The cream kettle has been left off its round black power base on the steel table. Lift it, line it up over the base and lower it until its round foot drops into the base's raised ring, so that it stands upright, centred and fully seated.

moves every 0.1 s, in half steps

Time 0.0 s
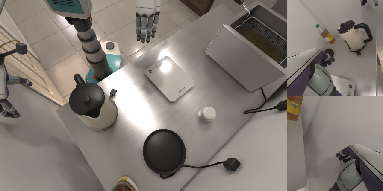C569 R404617291500600500489500401093t515490622i521603619m504605623r487605619l472601598e348613353 L503601357500600500511500599093t515510622i521397619m504395623r487394619l472398598e542607432

hold
R500496500
R499490502e508500501 Le499496506
R499484502e514498504 Le498492510
R501478503e513492506 L499500502e498488514
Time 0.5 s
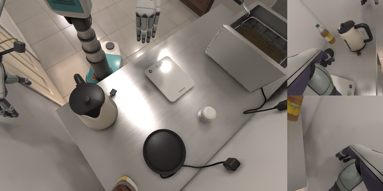C569 R404615291500600500489500401093t515490622i521603619m504605623r487605619l472601598e349613353 L503601357500600500511500599093t515510622i521397619m504395623r487394619l472398598e542606433

R499474502e513486506 L499502502e496486518
R500470500e513480506 Le497482523
R500466500e512474507 Le496480524
R499462502e510470507 Le494476524
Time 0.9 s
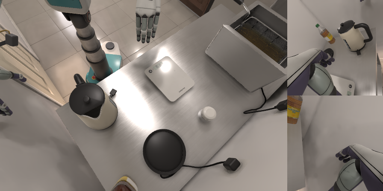C569 R404608291500600500489500401093t515490622i521603619m504605623r487605619l472601598e352609354 L503602357500600500511500599093t515510622i521397619m504395623r487394619l472398598e541602438

R499460502e510468507 Le494476524
R500460500e512468507 Le494474524
R500462500e512468507 Le493472525
R500462500e510470507 Le494472524
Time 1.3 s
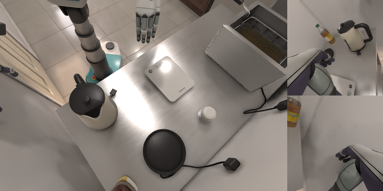C569 R404599291500600500489500401093t515490622i521603619m504605623r487605619l472601598e355601356 L503602357500600500511500599093t515510622i521397619m504395623r487394619l472398598e540596443

R500466500e511472505 L499498502e496476520
R500470500e511478505 Le495478515
R500474500e511482505 Le496482514
R499480502e509486504 Le498484510
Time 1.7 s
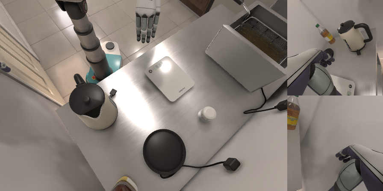C569 R404592291500600500489500401093t515490622i521603619m504605623r487605619l472601598e357596357 L503602357500600500511500599093t515510622i521397619m504395623r487394619l472398598e539591447

R499486502e509494504 L500498500
R500492500e512500503
hold
hold
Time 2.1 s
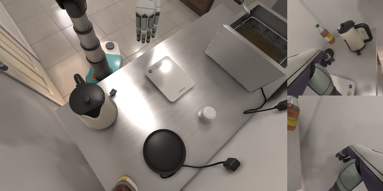C569 R404591291500600500489500401093t515490622i521603619m504605623r487605619l472601598e359595357 L503602357500600500511500599093t515510622i521397619m504395623r487394619l472398598e538590448

hold
Lt501500500i500499500
L499498502t520493502i501493497m500496499r500499500
Lt548462497i502483492m500485496r499492497l499498499
Lt557432480i504472481m500467485r498483491l495492494
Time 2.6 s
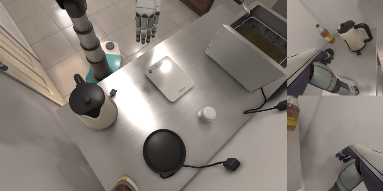C569 R404591291500600500489500401093t515490622i521603619m504605623r487605619l472601598e359595357 L503602357500600500511500599089t552489623i523384613m504384620r487389617l471397598e538590448

Lt534414460i504474480m500467482r496475483l492486489
Lt493421456i503484485r496476480l491486486
Lt478451471m501490491l494491491
Lt481480489i501499499m501493493
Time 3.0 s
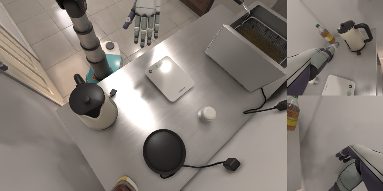C569 R404591291500600500489500401093t515490622i521603619m504605623r487605619l472601598e359595357 L503601357500600500511500599025t562400576i526363596m504355603r483362597l461382584e538590448

Li500506505m500499498r500499499
Lt500501501i498524514m500515510r501509507l500501501
Lt504504503i497536514m500537517r502527515l502514510
Lt505505504i498539507m500539512r503541513l504530514
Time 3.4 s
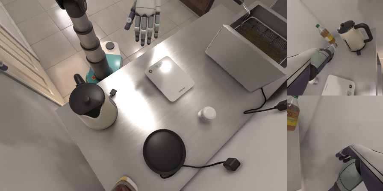C569 R404591291500600500489500401093t515490622i521603619m504605623r487605619l472601598e359595357 L503601357500600500511500599000t560400577i524393611m505379615r484380609l462390591e538590448

Lt505504502m500534504r502536506l505533510
Lm500520500r501521501l504526502
Lt502502501i500504499m500511499r501509499
Lr501506499l501506499
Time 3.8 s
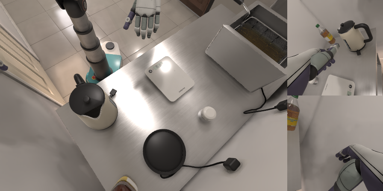C569 R404591291500600500489500401093t515490622i521603619m504605623r487605619l472601598e359595357 L503601357500600500511500599000t564404579i524411610m505406616r486410612l467422597e538590448

hold
Le498512490
Le497522488
Le496522485
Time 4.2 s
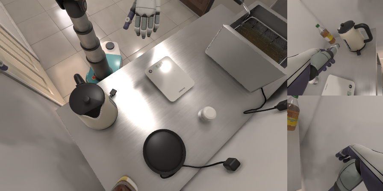C569 R404591291500600500489500401093t515490622i521603619m504605623r487605619l472601598e359595357 L503601357500600500511500599000t565404580i524411610m505407616r487413611l467423597e538592447

L498502499498502499500
L494514493490508498500e490524509
L491526485485516495500
L488534482479522493500
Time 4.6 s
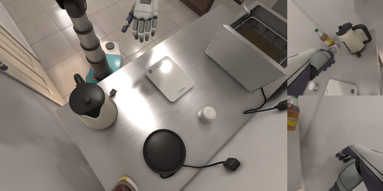C569 R404590291500600500489500401093t515490622i521603619m504605623r487605619l472601598e359595357 L502606355502600491520508598000t565404580i524411610m505407616r487413611l467423597e536597448

L485540480475524493500
L482540481473524493500
L479536482473522493500
L479534482473522493500
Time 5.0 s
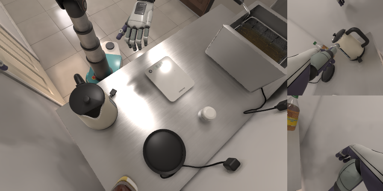C569 R404590291500600500489500401093t515490622i521603619m504605623r487605619l472601598e359595357 L498614349504596471538526589000t565404580i524411610m505407616r487413611l467423597e531605455

L477534483473522493500
L476532485474522491500
L473530486472520490500
L471528487471520492500
